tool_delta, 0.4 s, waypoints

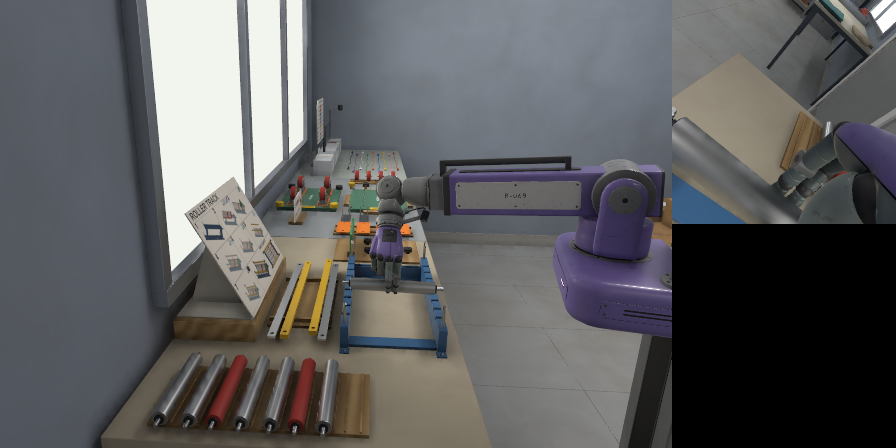R 139 488 1104, -2 100 -1, -12 -1 -99, 24, tips 15 28 122, 23 67 123, 6 67 123, -8 28 65, -17 31 57. Base. Camera 633, 0 29 96, 100 -1 0

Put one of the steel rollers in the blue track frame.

R505490558502502493485t502524491i499487497m500489496r500500499l501500501 B500500500
